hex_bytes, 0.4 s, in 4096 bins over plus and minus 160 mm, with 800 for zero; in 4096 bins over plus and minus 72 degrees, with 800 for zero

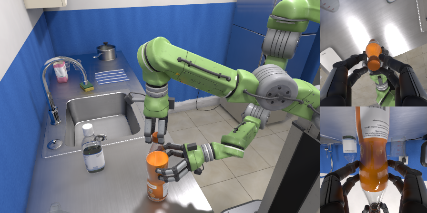R -1 569 532, -97 22 -11, 11 0 -99, 61, tips 19 -38 146, 18 39 146, -18 39 146, -18 -39 146. L -8 441 530, 0 100 0, 15 0 99, 26, tips 18 19 147, 18 -23 146, -18 -22 146, -18 23 146. Camera 1634, 0 54 84, 100 0 0

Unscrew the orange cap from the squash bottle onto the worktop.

800800800800800800A358008008008008008008008008008008008007FC801803800800800E9D80079C8008008478008008548008007BA800
